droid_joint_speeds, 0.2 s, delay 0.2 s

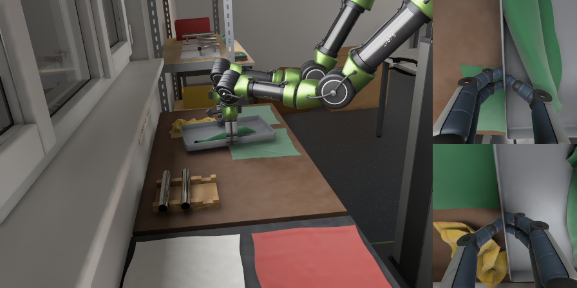R joints 10 21 81 -38 -88 -111, 596 -384 839, 0 0 -100, -12 99 0, 0, tips 0 -9 144, 12 5 146, -12 6 146. L joints -33 34 61 35 -72 119, 575 -170 840, 1 -1 -100, 0 -100 1, 0, tips 0 7 144, 12 -9 146, -12 -6 146. Torso joints 626. Base. Camera 669 1107 1370, -3 -92 -39, -100 6 -7

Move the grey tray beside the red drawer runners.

[-0.01, -0.07, 0.12, -0.01, -0.09, 0.03, 1.00, 0.000, 0.000, 0.000, 0.000, 0.000, 0.000, 0.000, 0.000, 0.000, 0.01, -0.04, 0.09, 0.00, -0.05, 0.02, 1.00, 0.000, 0.000, 0.000, 0.000, 0.000, 0.000, 0.000, 0.000, 0.000, 0.000, 0.000, 0.000, 0.00]
